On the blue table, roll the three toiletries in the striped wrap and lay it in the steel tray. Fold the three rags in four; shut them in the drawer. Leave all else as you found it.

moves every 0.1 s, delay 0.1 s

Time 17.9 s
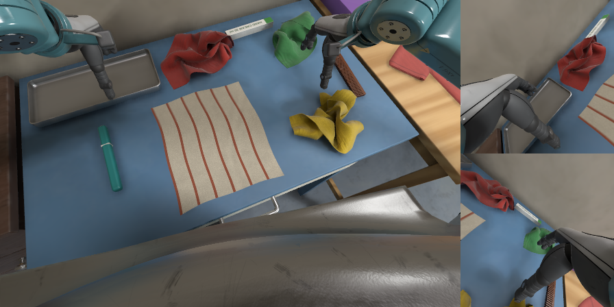C567 R549595346500600500480500598096t515488623i521606624m504606625e615565285 L439584332500600500520500402096t515512623i521394624m504394625e382534268 E488568

hold
E492497
E471490
E440479
E407468
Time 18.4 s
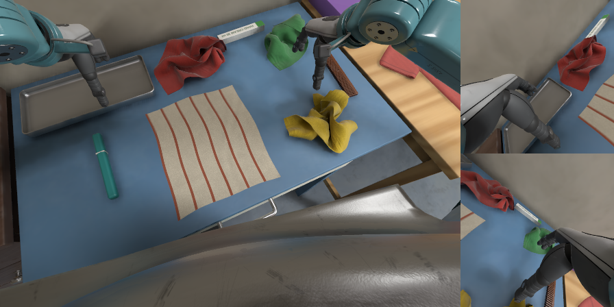C566 R542595348500600500473500596096t515488623i521606624m504606625e612565292 L433585327500600500527500404096t515512623i521394624m504394625e380535260 E484566

E379458
E360451
E352448
E355449
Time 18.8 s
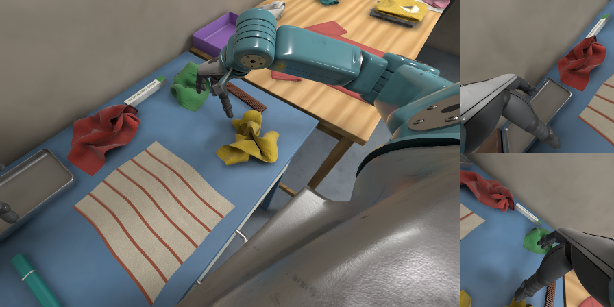C556 R480598351500600500429500570096t515488623i521606624m504606625e569568337 L397588279500600500571500430096t515512623i521394624m504394625e384538194 E454556

E369454
E392463
E424474
hold
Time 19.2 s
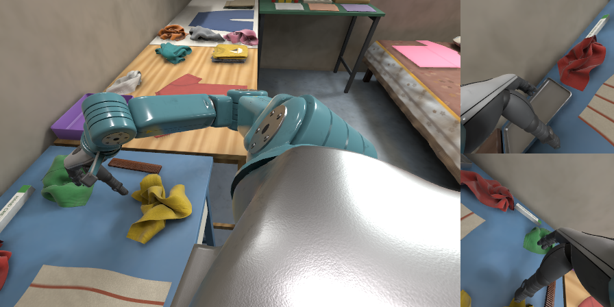C545 R421602321500600500403500523096t515488623i521606624m504606625e504572356 L388591215500600500597500478096t515512623i521394624m504394625e422541136 E423545

hold
hold
hold
hold
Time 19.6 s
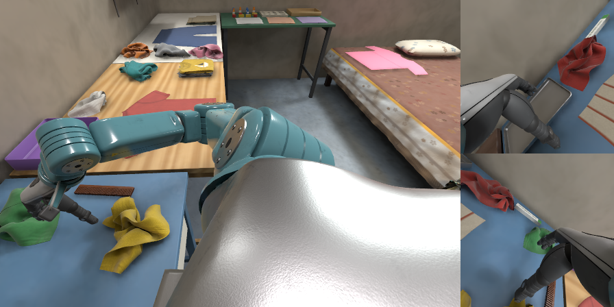C543 R413602312500600500401500513096t515488623i521606624m504606625e491572355 L390592204500600500599500487096t515512623i521394624m504394625e432542129 E417543

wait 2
E503500
E513500
E531500
E554500
E577500
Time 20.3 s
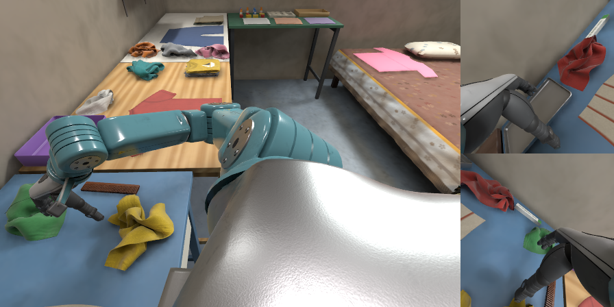C543 R417602316500600500402500518096t515488623i521606624m504606625e498572355 L389592209500600500598500482096t515512623i521394624m504394625e427542132 E420543

E599500
E620500
E638500
E654500
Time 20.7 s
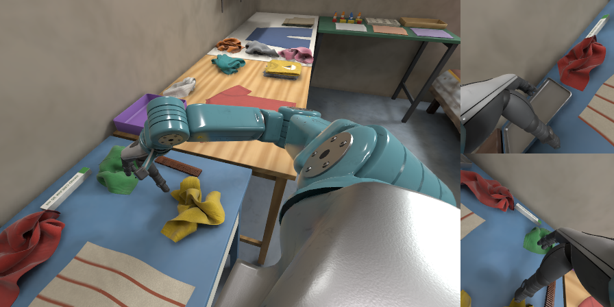C543 R456602341500600500416500554096t515488623i521606624m504606625e546572347 L389592253500600500584500446096t515512623i521394624m504394625e395542167 E442543

E666500
E675500
E681500
E683500
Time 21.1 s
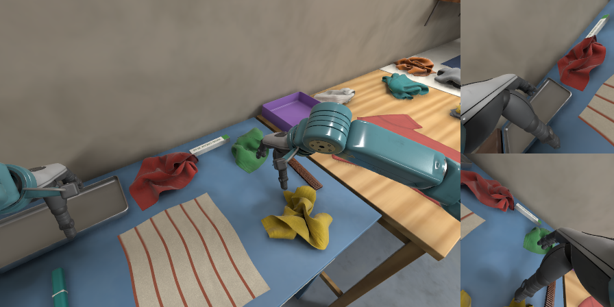C543 R538602343500600500471500596096t515488623i521606624m504606625e610572289 L431592319500600500529500404096t515512623i521394624m504394625e379542250 E482543

E682500
E677500
E668500
E656500
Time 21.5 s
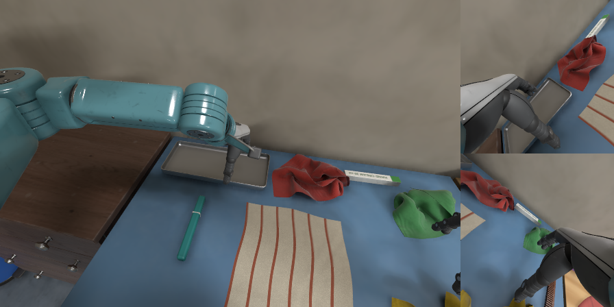C543 R608602281500600500548500588096t515488623i521606624m504606625e619572192 L515592342500600500452500412096t515512623i521394624m504394625e430542330 E528543

E641500
E623500
E603500
E580500
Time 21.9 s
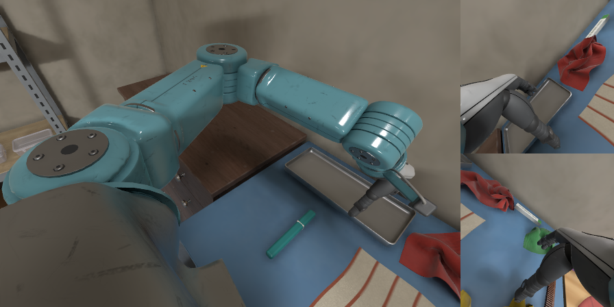C543 R617602206500600500591500541096t515488623i521606624m504606625e572572128 L579592310500600500409500459096t515512623i521394624m504394625e504542352 E565543

E556500
E532500
hold
hold
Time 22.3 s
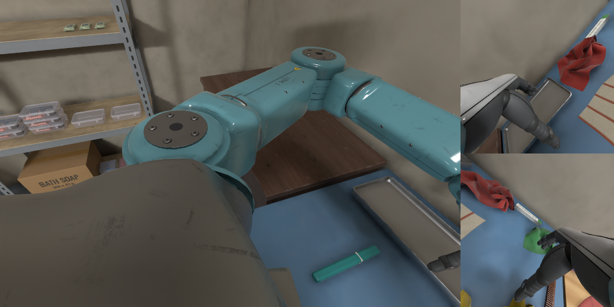C543 R605602173500600500599500513096t515488623i521606624m504606625e540572111 L599592284500600500401500487096t515512623i521394624m504394625e539542346 E582543

hold
hold
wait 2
E499500
E487502
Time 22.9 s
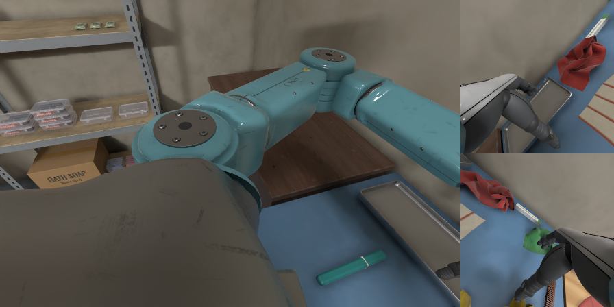C543 R604602171500600500599500512096t515488623i521606624m504606625e538572111 L600592282500600500401500488096t515512623i521394624m504394625e541542345 E583543

E463505
E432509
E402512
E375516
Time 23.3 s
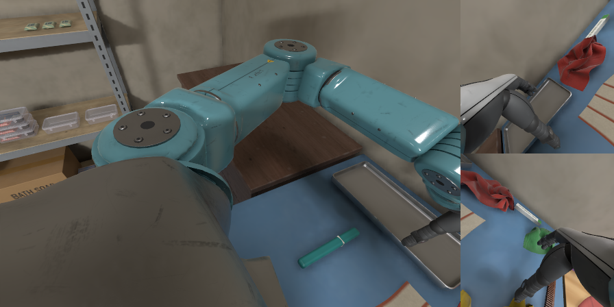C544 R613602191500600500596500529096t515488623i521606624m504606625e559572120 L589591299500600500404500471096t515512623i521394624m504394625e520541351 E573544

E356518
E343520
E340521
E346520
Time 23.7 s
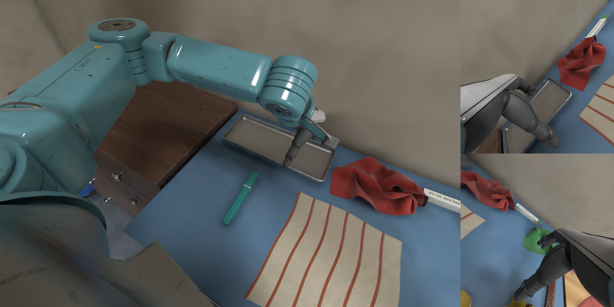C548 R614600266500600500560500580096t515488623i521606624m504606625e612570176 L531590339500600500440500420096t515512623i521394624m504394625e446540341 E537549

E360518
E382515
E410511
E443507
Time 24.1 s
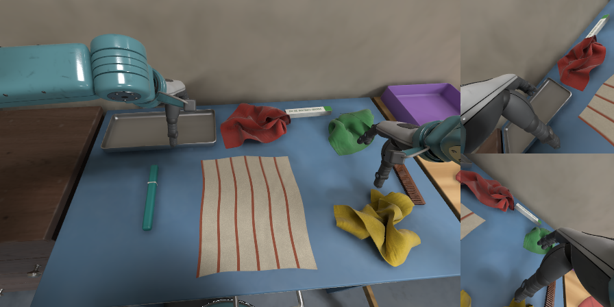C553 R575599325500600500505500600096t515488623i521606624m504606625e624569250 L465588340500600500495500400096t515512623i521394624m504394625e393538293 E503553

hold
hold
hold
hold
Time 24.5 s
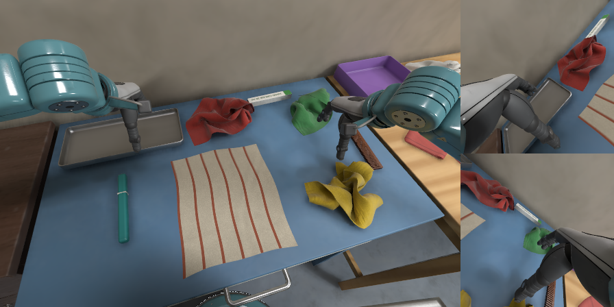C554 R561599336500600500491500600096t515488623i521606624m504606625e620569268 L450588334500600500509500400096t515512623i521394624m504394625e386538277 E494554

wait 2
R497499505500499500500t500501500i500499500m500499500 L499501496500503500500t500499500i500501500m500501500
R494499511t500506501i500494501m500493500 L498502492500507500500t500494501i500506501m500507500
R491498517500498500500t500511501i500489501m500488500 L496503488500512500500t500489501i500511501m500512500
R489498522500497500500t500515501i500486501m500488500 L495504485500515500500t500485501i500514501m500512500
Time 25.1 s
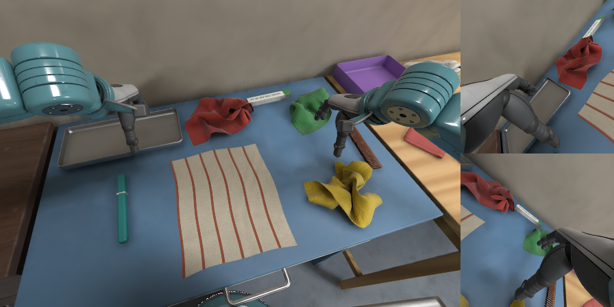C554 R559598338500600500490500599096t515490624i521603625m504604625e618569270 L449588332500600500505500400096t515510624i521397625m504396625e384538275 E494554

R488497524500497500500t500513500i500488500m500488500 L495504483500517500500t500487500i500512500m500512500
R488497525500497500500t500512500i500489500m500488500 L495504483500517500500t500488500i500511500m500512500
R488497525500497500500t500512500i500489500m500488500 L495504483500517500500t500488500i500511500m500512500
R488497524501497500500t500506500i500495500m500490500 L495504483500516500500t500494500i500505500m500510500
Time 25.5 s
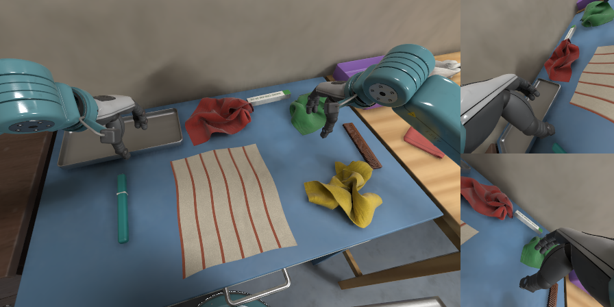C554 R555597348500600499485501599065t515507624i521586626m504588625e611571278 L447590325500600500481500402065t515493624i521414626m504412625e378539267 E494554

R488497524501497500500t500504500i500495500m500495500 L495504483499516499500t500496500i500505500m500505500
R488497525501497500500t500503500i500497500m500497500 L495504483499516499500t500497500i500504500m500503500
R488498525500497500500t500502500 L495504483500517500500t500498500i500502500
R488498524500497500500t501512499i500492499m500495499 L495504483500517500500t501488499i500508499m500506499
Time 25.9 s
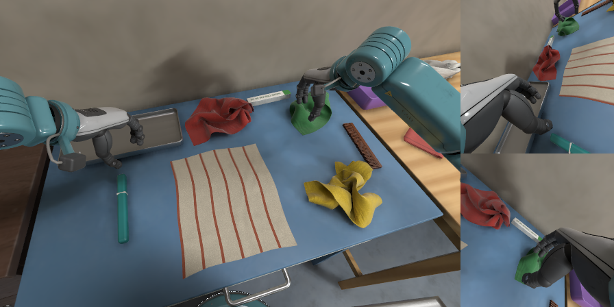C554 R549596358500600500481500598049t515514624i521579626m504579625e604571286 L445592318500600500458500409049t515486624i521421626m504421625e372539258 E494554

R488497524501497500500t500501500i500498500m500499500e480499515 L495504483500516500500t500499500i500502500m500501500
R487497524501497500500i500501500 L495504484500516500500i500499500m500499500
R488499524500497500500 L495505484500517500500
R488500524500498500500 L494506484499517500500
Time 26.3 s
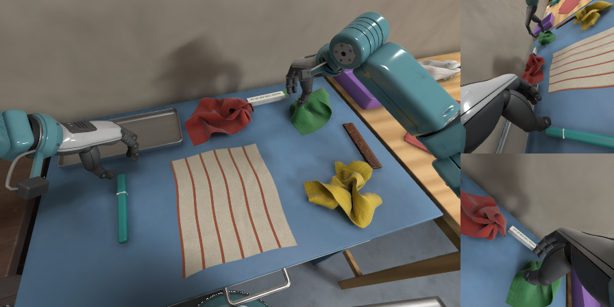C554 R544595369500600500476500597043t515518624i521575625m504576625e595570293 L443593311500600501437501422042t516482624i521425625m504424625e369539250 E494554

R488504523501498500500e486489513 L494509486499516500500
R488509522 L495512489500516500500
R489512522501499500500 L495514490500517500500
R488513521500498500500e481494510 L495514490500517500500
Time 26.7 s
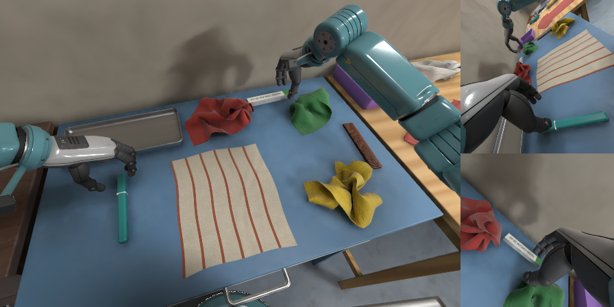C554 R539597379500600500473500596045t515516624i521577625m504577625e588566299 L441597305500600500421500439046t515484624i521423625m504423625e367540244 E494554

R488512521e482490511 L494514490500517500500
R489512521501499500500e480491510 L495514490500516500500e500500499
R490513518 L495515492500514501500
R492514514501499500500 L497515494500511501500
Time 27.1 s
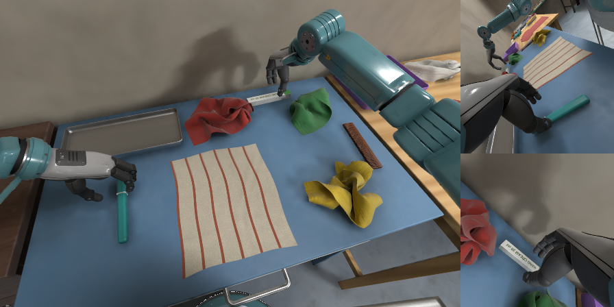C554 R534602388500600500471501596045t515516624i521577625m504577625e579563304 L439603300501600500408500460046t515484624i521423625m504423625e367541243 E494554

R495515509 L498515496500507500500
R498516504 L499514499
R500517501e499501500 L500514500
R500516501 L500514500
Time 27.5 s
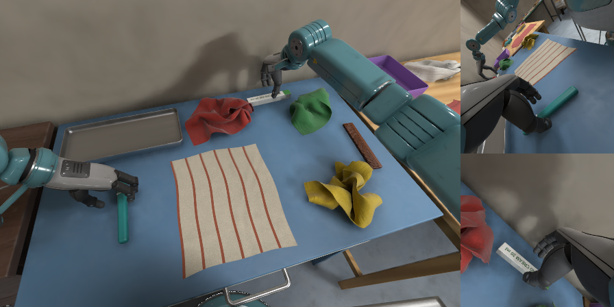C554 R532609392500600500471500596045t515516624i521577625m504577625e573563305 L438609299500600500404500471046t515484624i521423625m504423625e367542244 E494554

R501513501 L500512500
R499510500 L500508500
R500505500 L500504500
hold
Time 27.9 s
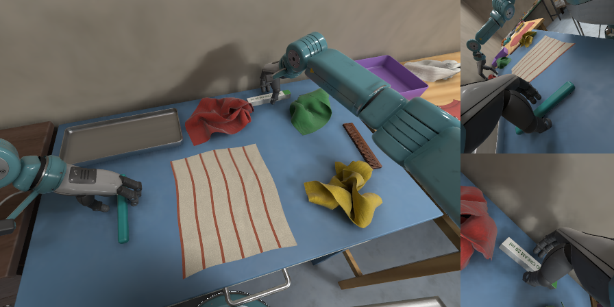C554 R532614392500600500471500596045t515516624i521577625m504577625e573564305 L438614299500600500404500471046t515484624i521423625m504423625e368544245 E494554

R500500500
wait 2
R500502500 L500502500
R500504500499500501500 L500505500
R500504500
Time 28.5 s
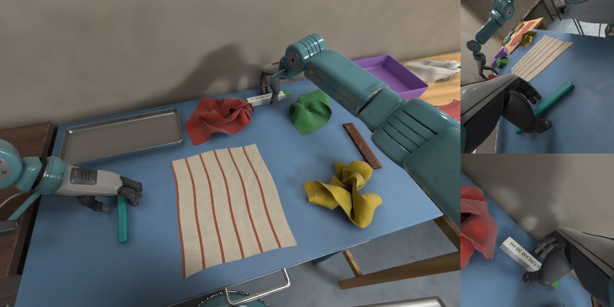C554 R532615392500600500471500596045t515516624i521577625m504577625e572564305 L438615299500600500404500471046t515484624i521423625m504423625e368544245 E494554

hold
hold
Rt500503500i500497500m500497500 Lt500497500i500503500m500503500
Rt500505500i500495500m500495500 L500500500t500495500i500505500m500505500
R500500500t500505500i500495500m500495500 Lt500495500i500505500m500505500
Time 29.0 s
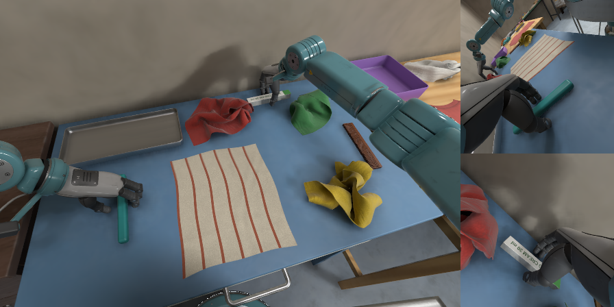C554 R532616392499600499471500596043t515518624i521576625m504575625e572564305 L438616299500600500404500471043t515482624i521424625m504424625e368544245 E494554

Rt500505500i500495500m500495500 Lt500495500i500505500m500505500
Rt500504500i500495500m500495500 Lt500496500i500505500m500505500
Rt500504500i500495500m500495500 Lt500496500i500505500m500505500
Rt500504500i500495500m500495500 Lt500496500i500505500m500505500
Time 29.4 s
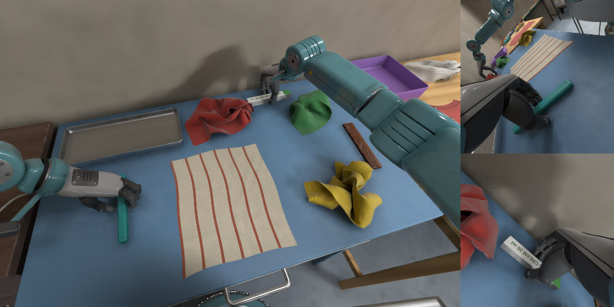C554 R532616392499600500471500596030t515523625i521569625m504569625e572564305 L438616299500600500404500471031t516477625i521431625m504431625e368544245 E494554

Rt500505500i500495500m500495500 Lt500495500i500505500m500505500
Rt500505500i500495500m500495500 Lt500495500i500505500m500505500
Rt500505500i500494500m500495500 Lt499495500i500506500m500505500
Rt499500500i500494500m500497500 Lt499495500i500506500m500505500
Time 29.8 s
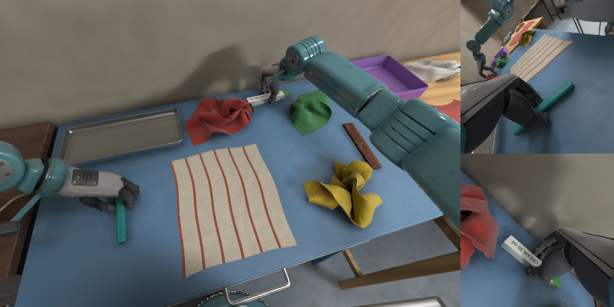C554 R532616392499600500471500596020t516528625i521563626m504563626e572564305 L438616299500600500404500471019t516471625i521437626m504437625e368544245 E494554

Rt500503499i500498499m500499499 Lt499500500i500501500m500502500
Rt500508498i500497499m500499499 Lt500495498i500503498
Rt501512497i500496498m500498499 Lt501491497i500505498m500501499
Lt501489497i500506498m500502498
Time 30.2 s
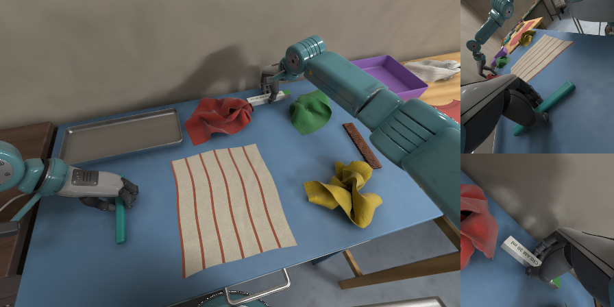C554 R532616392499600499471500596018t515528624i521562626m504562625e572564305 L438616299500600500404500471017t515471625i521439625m504439626e368544245 E494554

Ri499494498m500496499 Lm500503498
hold
hold
Lm500503499
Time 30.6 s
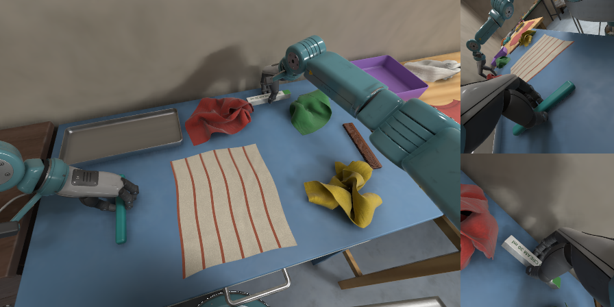C554 R532616392499600500471500596017t515529624i521562625m504562626e572564305 L438616299500600500404500471016t515470624i522439625m504438625e368544245 E494554

hold
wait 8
R500494499 L500496500
R500488498 L500491500
R501481498 L500485500
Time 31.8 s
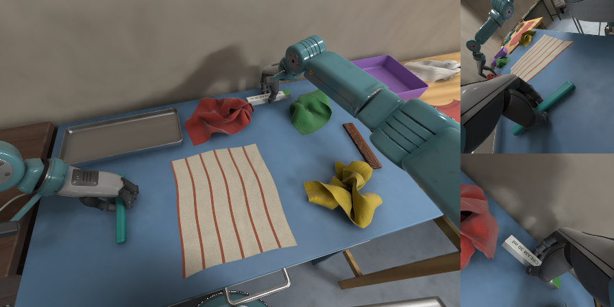C554 R532615392499600499471500596017t515529624i521562625m504562626e572564305 L438616299500600500404500471016t515470624i522439625m504438625e368544245 E494554

R501476496 L500482500499499500500
R500474494500500499500 L500482500
R497476490 L499483501500499500500
R491481480500501500500 L497486503500495500500
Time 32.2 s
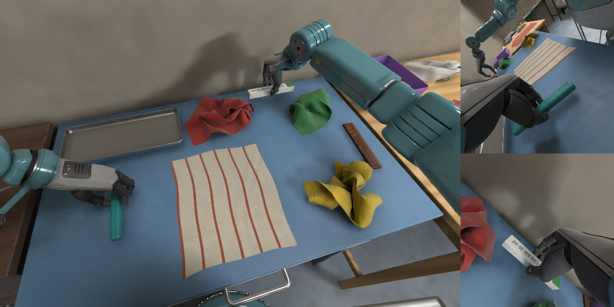C554 R532606390500600500471500596017t515529624i521562625m504562626e576561305 L438609299500600499405500470016t515470624i522439625m504438625e367542244 E494554

R485486470500503500500 L496489504500491500500
R482490464500504500500 L495491505500489500500
R480491462500504500500 L494492506500489500500
R479492461499503500500e505509495 L493492507500489500500
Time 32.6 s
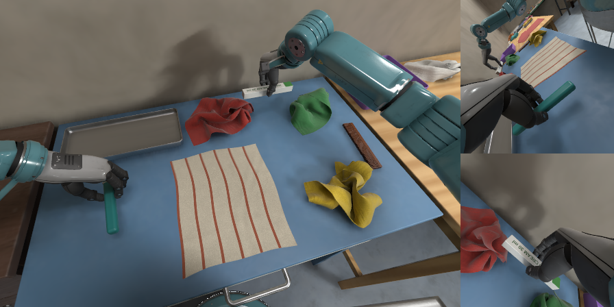C554 R527599379500600501474499597017t515529624i521562625m504562626e583562303 L436604300500600500408500460016t515470624i522439625m504438625e366541241 E494554

R479491461499503500500 L494492507500489500500
R478493461499503500500 L494493506500489500500
R477495461500503500500 L494495505500489500500
R476500462500503500500 L495497504500489500500
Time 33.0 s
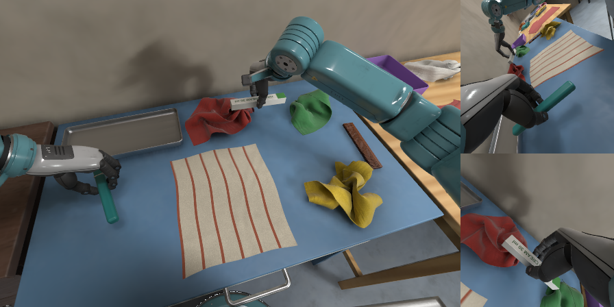C554 R518596363500600500479500598017t515529624i521562625m504562626e584565301 L433600303500600499416500445016t515470624i522439625m504438625e366540239 E494554

R475504463499503500500 L496498504500490500500
R474507464499503500500 L496499504500490500500
R473507464500503500500e483501504 L496500503500490500500
R473507464500503500500e484490508 L496500503500490500500
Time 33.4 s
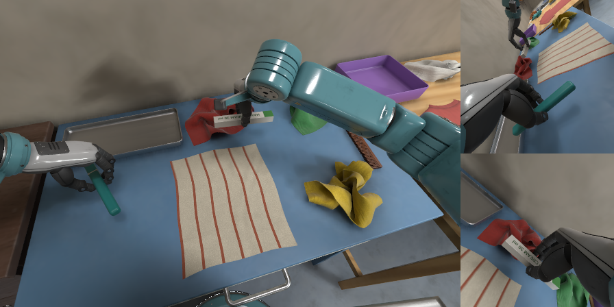C554 R507597347500600500484500599017t515529624i521562625m504562626e579568301 L431599305500600499426500433016t515470624i522439625m504438625e366539237 E494554

R474507464499503500500e483483511 L496500503500490500500
R474507464499503500500e479481512 L496500503500490501500t502491498i499507498
R475507465e476480511 L496500503500491501500
R479506472500502500500e478483508 L496500503501492500500
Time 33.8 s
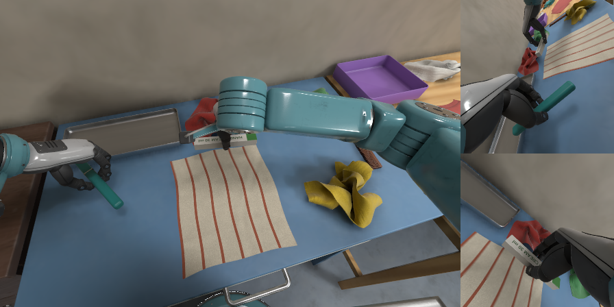C554 R496600331500600500488500599017t515529624i521562625m504562626e571563305 L430599306500600499437499423016t515470624i521439625m504438625e365539236 E494554

R485504480e482487505 L497500502500494500500
R492502489499501500500e490493503 L499500501500497500500
hold
R500500500
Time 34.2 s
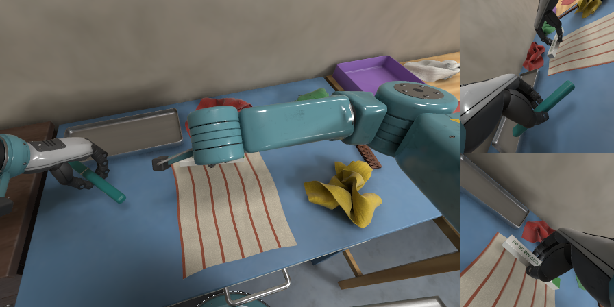C554 R489602322500600501490499600017t515529624i521562625m504562626e564557308 L429599307500600499444499417016t516470624i521439625m504439625e365540236 E494554

hold
B499499501
B494493507
B485482518
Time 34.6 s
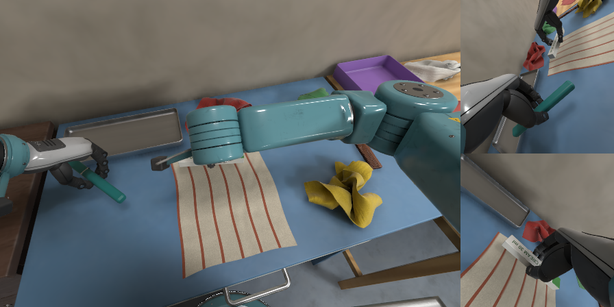C554 R489602322500600500490500600017t515529624i521562625m504562626e564557308 L429599307500600500444500417016t516470624i521439625m504439625e365539236 E494554

B475470530
B469462537
Rt499509498m500496498 B467460540
B469463537
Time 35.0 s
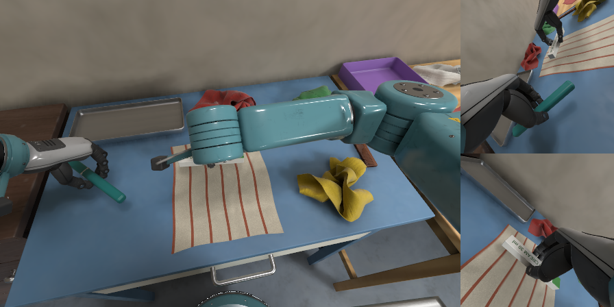C554 R489602322500600500490500600017t515529624i521562625m504562626e563557309 L429599307500600500444500417016t516470624i521439625m504439625e363540240 E494554

B476471529
B485483518
hold
hold
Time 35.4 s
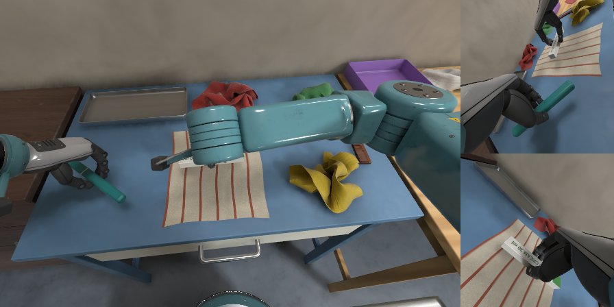C554 R489602322500600500490500600017t515529624i520561625m504562625e563557309 L428599307500600500444500417016t516470624i521439625m504439625e365540237 E494554

hold
hold
Lt500491498
hold
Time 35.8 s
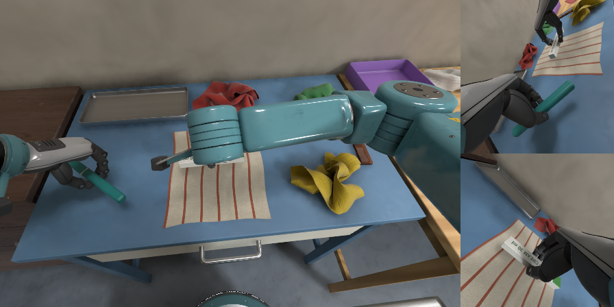C554 R489602322500600500490500600017t515529624i520561625m504562625e564557308 L429599307500600500444500417016t516470624i521439625m504439625e365539236 E494554

hold
Rt501510497i500494498
hold
hold
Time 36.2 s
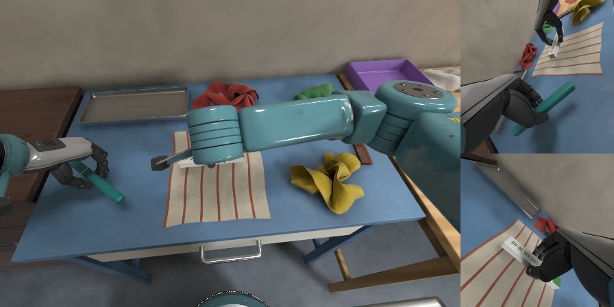C554 R489602322500600500490500600017t515529624i521561625m504562625e564557308 L429599307500600500444500417016t515470624i521439625m504439625e365539236 E494554

R501504500
R502510500e503498501
R504516501e504496501
R505519502500501500500e505500500
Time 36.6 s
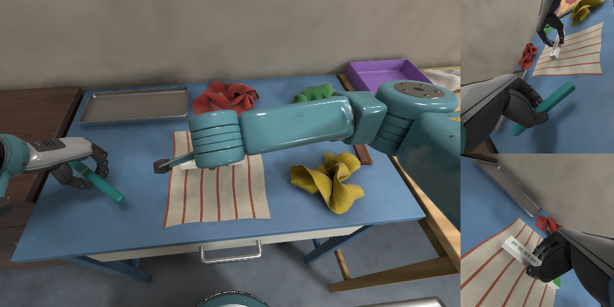C554 R490605322500600500490500600017t515529624i521561625m504562625e564557308 L429599307500600500444500417016t515470624i521439625m504439625e365539236 E494554

R505519501
R503518501
R502514501
R501510500
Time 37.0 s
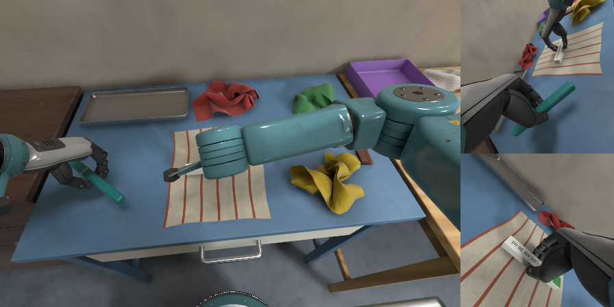C554 R491612323500600500491500600017t515529624i521561625m504562625e566558307 L429599307500600500444500417016t515470624i521439625m504439625e365539236 E494554

R501507500
R500505500
R500503500
hold
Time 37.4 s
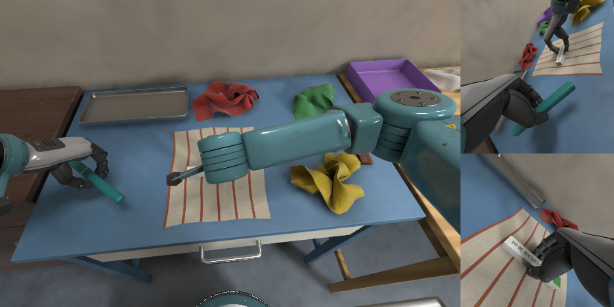C554 R491615323500600500491500600017t515529624i521561625m504562625e566560307 L429599307500600500444500417016t515470624i521439625m504439625e365539236 E494554

hold
hold
Rt501505499i500497499m500498499
Rt500501500i500499500m500499500
Rt500499500i500501500m500501500
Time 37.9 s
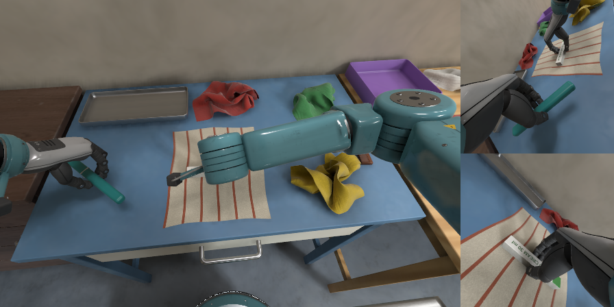C554 R491615323500600500491500600018t515529624i521562625m504562625e566560307 L429599307500600500444500417016t515470624i521439625m504439625e365539236 E494554

Rt500499500i500502500m500502500
Rt500498500i500502500m500503500
Rt500497500i500503500m500503500
Rt500495500i500506500m500506500
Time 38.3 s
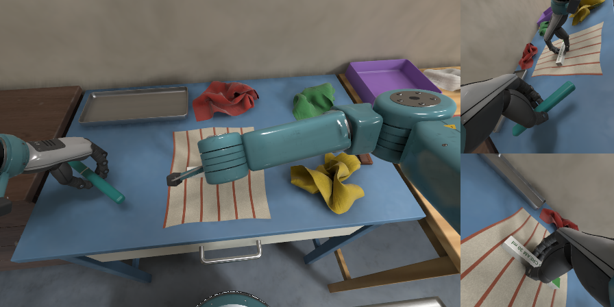C554 R491615323500600500491500600023t515526624i521564625m504564625e566560307 L429599307500600500444500417016t515470624i521439625m504439625e365539236 E494554

Rt500497500i500506500
Rt500499500m500504500
hold
hold
hold
